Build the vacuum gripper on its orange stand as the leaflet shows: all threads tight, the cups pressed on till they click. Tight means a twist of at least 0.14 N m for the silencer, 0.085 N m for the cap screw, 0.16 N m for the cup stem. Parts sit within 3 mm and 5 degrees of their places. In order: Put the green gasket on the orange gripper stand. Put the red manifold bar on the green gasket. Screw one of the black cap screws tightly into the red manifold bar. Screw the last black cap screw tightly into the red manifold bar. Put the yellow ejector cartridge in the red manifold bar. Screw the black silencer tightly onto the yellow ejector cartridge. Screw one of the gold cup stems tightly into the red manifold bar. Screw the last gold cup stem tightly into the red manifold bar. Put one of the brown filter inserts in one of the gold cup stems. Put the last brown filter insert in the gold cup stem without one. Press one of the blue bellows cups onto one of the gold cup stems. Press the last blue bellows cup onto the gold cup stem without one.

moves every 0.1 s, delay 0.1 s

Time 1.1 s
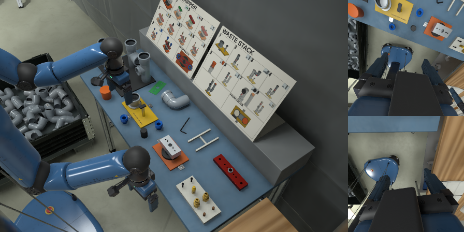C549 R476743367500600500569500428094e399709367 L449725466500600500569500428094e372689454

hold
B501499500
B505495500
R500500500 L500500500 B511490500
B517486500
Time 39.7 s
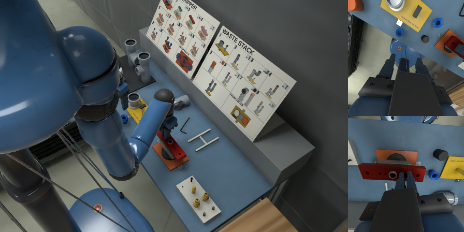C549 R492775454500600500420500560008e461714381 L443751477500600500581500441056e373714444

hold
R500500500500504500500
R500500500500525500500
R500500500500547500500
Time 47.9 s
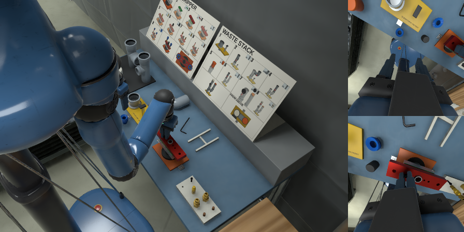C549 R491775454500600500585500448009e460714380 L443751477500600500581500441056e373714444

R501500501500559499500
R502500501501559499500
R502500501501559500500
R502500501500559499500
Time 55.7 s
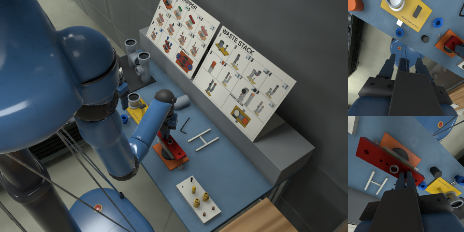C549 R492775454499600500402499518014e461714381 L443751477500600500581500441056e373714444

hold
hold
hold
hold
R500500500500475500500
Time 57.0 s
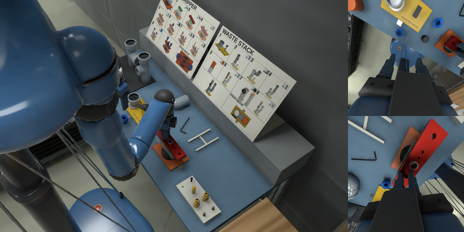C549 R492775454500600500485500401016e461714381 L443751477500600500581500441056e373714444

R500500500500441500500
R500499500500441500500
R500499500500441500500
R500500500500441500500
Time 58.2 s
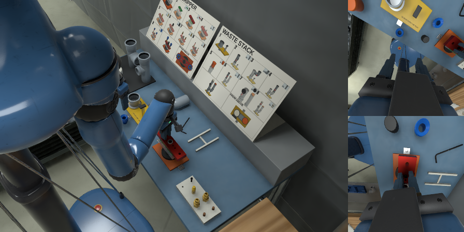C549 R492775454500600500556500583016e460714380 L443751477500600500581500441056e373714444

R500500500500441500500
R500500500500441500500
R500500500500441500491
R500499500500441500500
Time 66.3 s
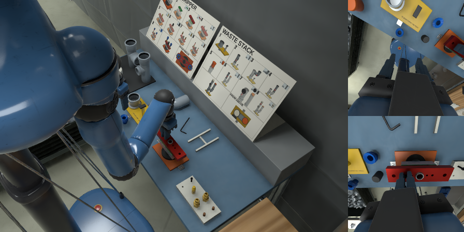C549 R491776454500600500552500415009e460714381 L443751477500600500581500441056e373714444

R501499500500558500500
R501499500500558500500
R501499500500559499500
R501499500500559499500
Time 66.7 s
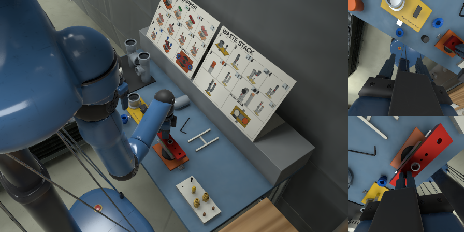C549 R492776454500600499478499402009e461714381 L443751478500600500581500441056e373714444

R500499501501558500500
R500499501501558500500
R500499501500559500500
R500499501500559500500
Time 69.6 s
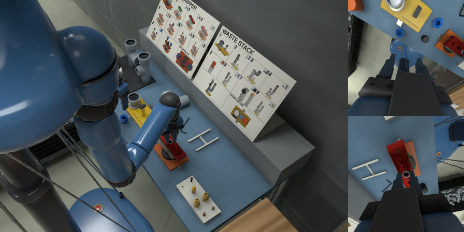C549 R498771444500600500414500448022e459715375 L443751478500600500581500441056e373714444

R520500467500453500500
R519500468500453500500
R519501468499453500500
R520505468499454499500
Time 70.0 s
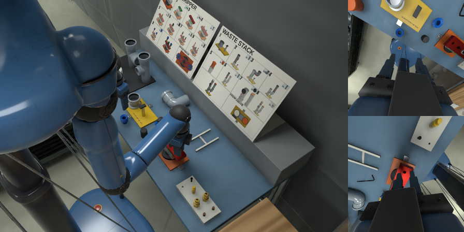C549 R507771429499600501470500405022e455715369 L443751477500600500581500441056e373714444

R519509468500454499500
R518517470500453500500
R516527473499451500500
R513528478499456499500
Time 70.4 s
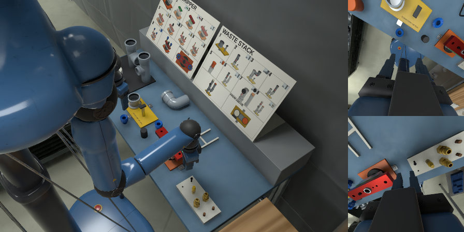C549 R515777416499600501539501408022e452715367 L443751477500600500581500441056e373714444

R509522485500465499500
R505513492500477499500
hold
R500501500
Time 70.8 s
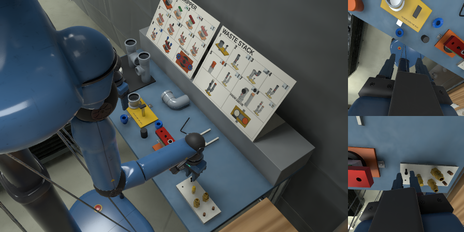C549 R519785410500600500575500434022e452715367 L443751477500600500581500441056e373714444

R500500500500500500500
hold
hold
R500504500
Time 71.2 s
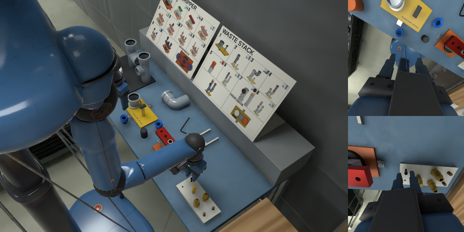C549 R519785410500600500576500435022e452715368 L443751477500600500581500441056e373714444

R500508500
R499509500
R499508500
R500505500
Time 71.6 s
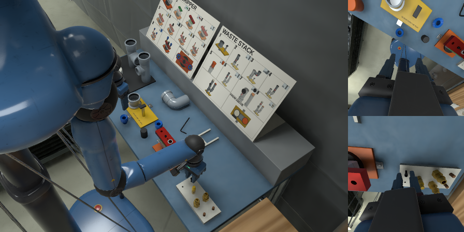C549 R519789410500600500576500435022e452715368 L443751477500600500581500441056e373714444

hold
hold
R500500500500500500478
hold
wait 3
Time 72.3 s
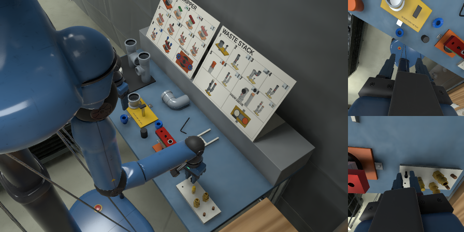C549 R519789410500600500576500435009e452715368 L443751477500600500581500441056e373714444

hold
hold
hold
R500491500
R500480500500497500500
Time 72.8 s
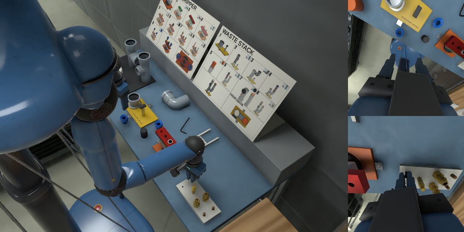C549 R519789410500600500576500435009e452715368 L443751477500600500581500441056e373714444

R498468502500485500500
R496458505500471500500
R495457509499458500500
R493463513499448500500
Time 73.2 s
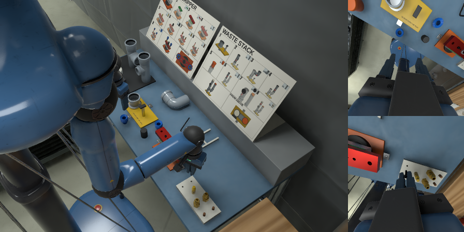C549 R518773412501600500592499461009e451715367 L443751477500600500581500441056e373714444

R490476518500444501500
R488489521500444501500
R487497524500444500500
R486499526500444500500
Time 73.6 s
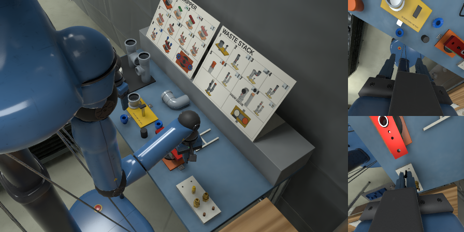C549 R513765420500600500590500543009e453715367 L443751477500600500581500441056e373714444

R485500526500444501500
R485500525500444501500
R486500524501444500500
R488500522501444500500
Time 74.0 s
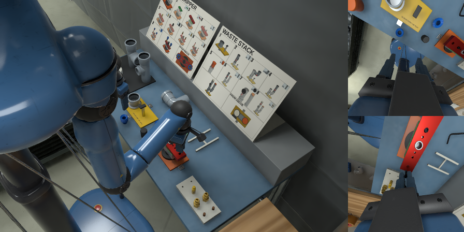C549 R506765431500600499527500596009e456715370 L443751477500600500581500441056e373714444

R490500517500444501500
R492500513500446501500
R495503509501456500500
R497507505501470500500
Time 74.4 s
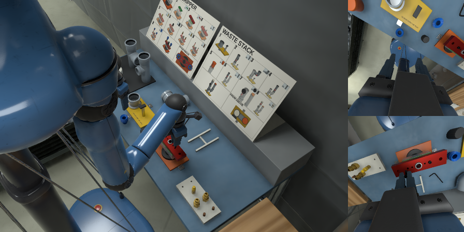C549 R502765438500600500448500585009e458715372 L443751478500600500581500441056e373714444

R498505502500484500500
hold
R500500500
hold
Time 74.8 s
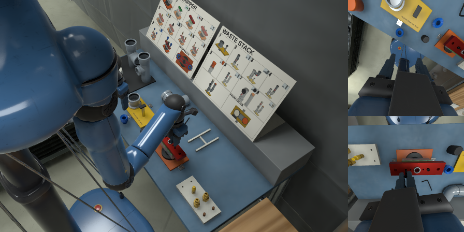C549 R502767439500600500431500573009e458715373 L443751477500600500581500441056e373714444

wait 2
R500504500
R500509500
R500513500
R500514500
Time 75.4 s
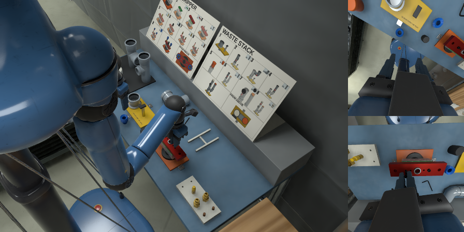C549 R502769439500600500431500573009e458715373 L443751477500600500581500441056e373714444

R500513500
R500510500
R500505500
R500501500
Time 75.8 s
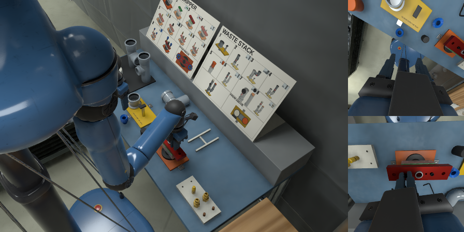C549 R502774439500600499431500573009e458715373 L443751477500600500581500441056e373714444

hold
hold
R500501500500524500500
R500501500500549500500
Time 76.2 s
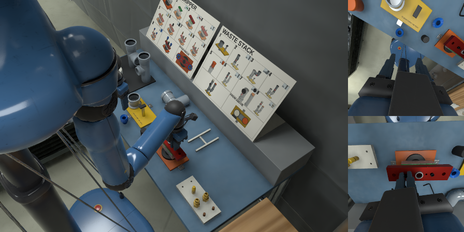C549 R502774439500600500435500576009e458715373 L443751477500600500581500441056e373714444

R500501500500559500500
R500501501500560500500
R500501501500559500500
R500501501500559500500
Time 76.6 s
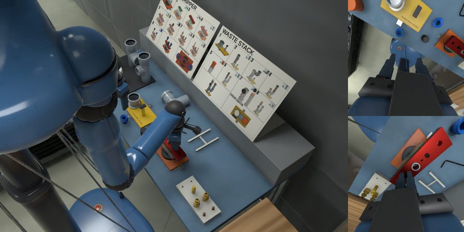C549 R502775439500600500516500599009e458715373 L443751477500600500581500441056e373714444

R500501501500560500500
R500501501500560500500
R500501502500559500500
R501501502500559500500
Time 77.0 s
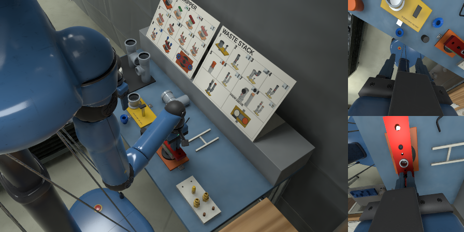C549 R502775439500600500592500539009e458715373 L443751477500600500581500441056e373714444

R501501502501559499500
R501501502501560499500
R501501502500560500500
R501501501500559500500
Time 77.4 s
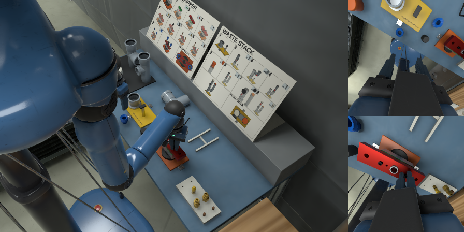C549 R502775439500600500593500462009e458715372 L443751477500600500581500441056e373714444

R502501501501559500500
R502501501501560499500
R502501501500560499500
R502501501500559500500
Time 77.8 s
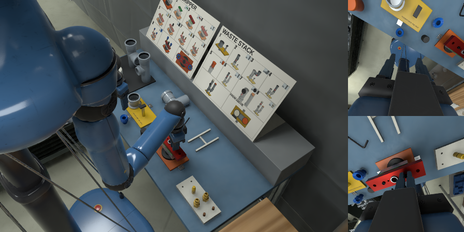C549 R502775439500600500528500404009e458715373 L442751477500600500581500441056e373714444

R502501501500559500500
R501501500500560499500
R501501500500560499500
R501501500500560499500
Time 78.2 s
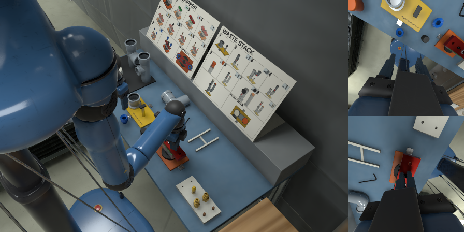C549 R502775439500600500443500418008e458715373 L443751477500600500581500441056e373714444

R501500500500560499500
R501500500500559500500
R501500500500559500500
R501500500500555499500
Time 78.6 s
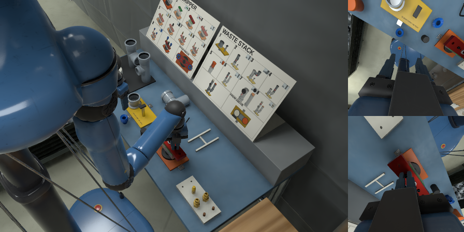C549 R502775439499600500400499494008e458715373 L443751477500600500581500441056e373715444

R501500500500534499500
hold
hold
R500500500500500500500
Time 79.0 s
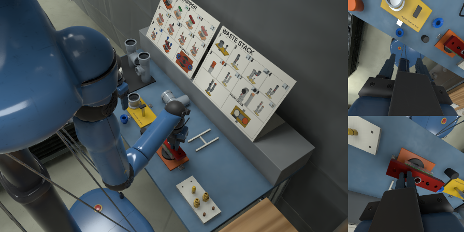C549 R502775439500600500406500535008e458715372 L443751477500600500581500441056e373714444

R500500500500500500514
R500500500500500500508
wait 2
R500500500500496500500
R500500500500475500500
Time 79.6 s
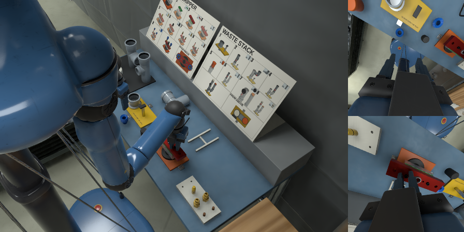C549 R502775439500600500406500534016e458715372 L443751477500600500581500441056e373714444

R500500500500453500500
R500500500500443500500
R500500500500441500500
R500500500500441500500
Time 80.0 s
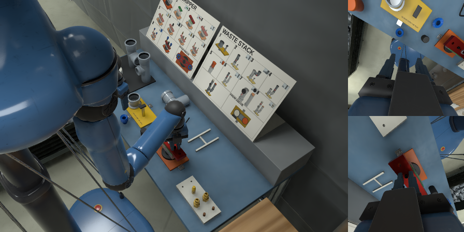C549 R502775439500600500406500466016e458715373 L443751477500600500581500441056e373714444

R500499500500442500500
R500499500500442500500
R500500500500441500500
R500500500500441500500
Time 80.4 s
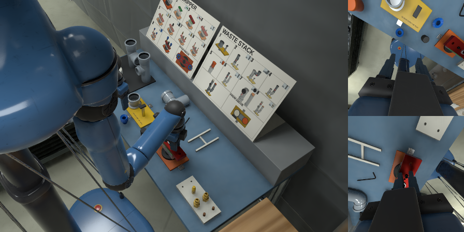C549 R502775439500600500479500402016e458715373 L443751477500600500581500441056e373714444

R500500499500441500500
R500500500500441500500
R500500500500441500500
R500499500500441500500
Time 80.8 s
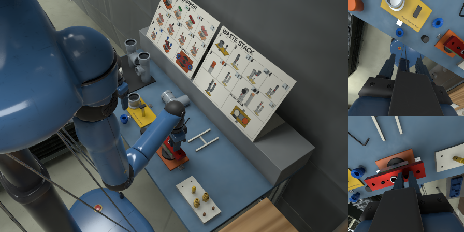C549 R502775439500600500563500423016e458715372 L443751477500600500581500441056e373714444

R500499500500441500500
R500500500500441500500
R500500500500442500500
R500500500500442500500
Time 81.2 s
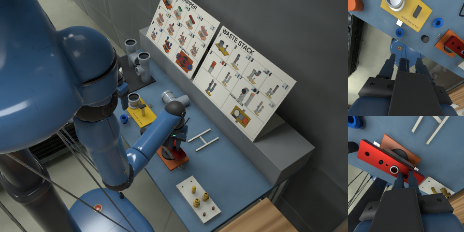C549 R502775439500600501599500490016e458715372 L443751477500600500581500441056e373714444

R500499500500441500500
R500499500500441500500
R500500500500441500500
R500500500500441499500
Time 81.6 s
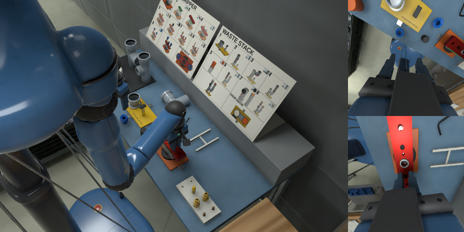C549 R502775439499600500562500579016e458715373 L443751477500600500581500441056e373714444

R500500500500441499500
R500500500500441500500
R500499500500441500491
R500499500500442500500
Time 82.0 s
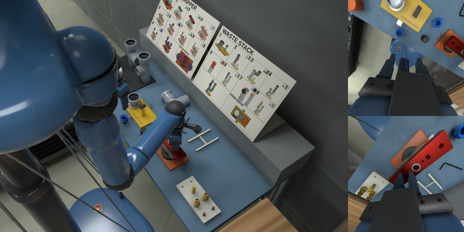C549 R502775439500600500488500599016e458715373 L443751477500600500581500441056e373714444

R499500500500446500484
R500500500500466500500
R500500500500488500500
R500500500
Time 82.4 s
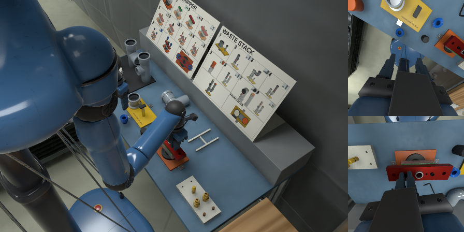C549 R502775439500600500431500573009e458715373 L443751477500600500581500441056e373714444

R500500500500504500500
R500500500500525500500
R500500500500547500500
R500500500500557500500
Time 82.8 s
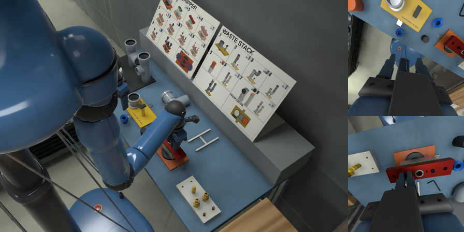C549 R502775439500600500452500588009e458715373 L443751477500600500581500441056e373714444

R500500500500559500500
R500500500500559500500
R500500501500559500500
R500500501500559500500
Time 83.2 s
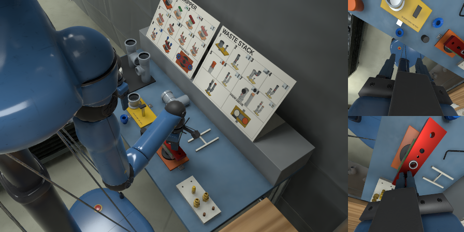C549 R502775439500600500549500587009e458715372 L443751477500600500581500441056e373714444

R500500501500559500500
R500500501500559500500
R500500502500558500500
R500500502500558500500
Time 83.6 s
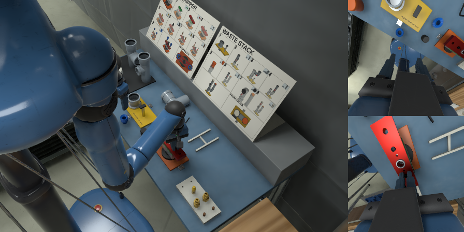C549 R502775439500600500596500527009e458715372 L443751477500600500581500441056e373714444

R501500502500559499500
R501500502500559499500
R501500502501559499500
R501500502501559500500
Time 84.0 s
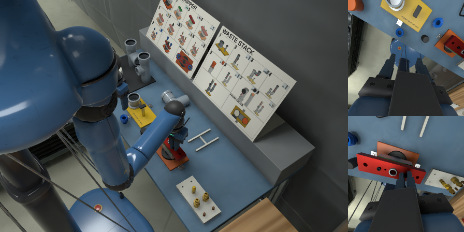C549 R501775439500600499575499433009e458715372 L443751477500600500581500441056e373714444

R502500501501559500500
R502500501500559500500
R502500501500559499500
R502500501500559499500
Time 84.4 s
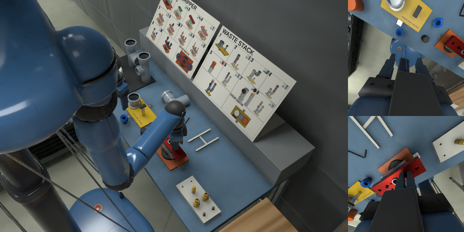C549 R501775439500600500494500400009e458715373 L442751477500600500581500441056e373714444

R502500501500558499500
R502500501500558499500
R502500500500559499500
R502500500500559499500
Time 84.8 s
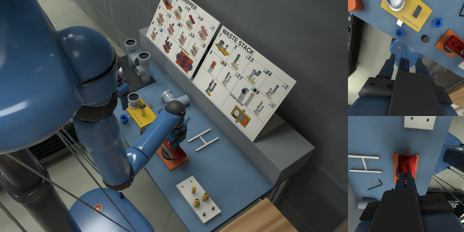C549 R501775439500600500419500442009e458715373 L443751477500600500581500441056e373714444

R501500500500559499500
R501500500500559500500
R501500500500555500515
R501500500500534499507
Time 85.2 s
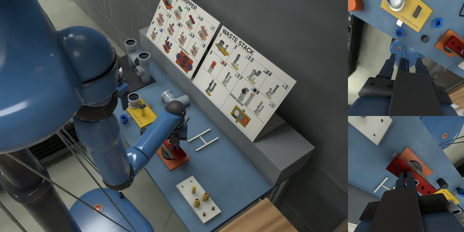C549 R502775439499600500401499516009e458715373 L443751477500600500581500441056e373714444

R501500500500511499500
hold
R500500500500500500500
hold
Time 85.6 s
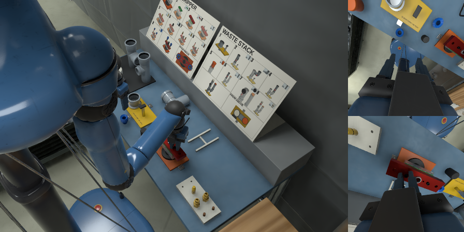C549 R502775439500600500406500535016e458715373 L443751477500600500581500441056e373714444

hold
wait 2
R500500500500475500500
R500500500500450500500
R501499500500442500500
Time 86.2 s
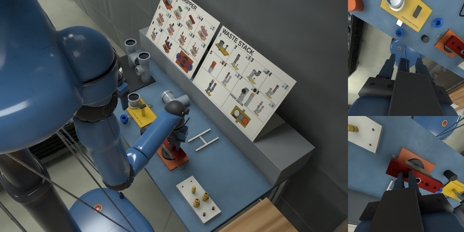C549 R502775439500600500400500510016e458715373 L443751477500600500581500441056e373714444

R500499500500442500500
R500500500500441500500
R500500499500441500500
R500500499500441500500
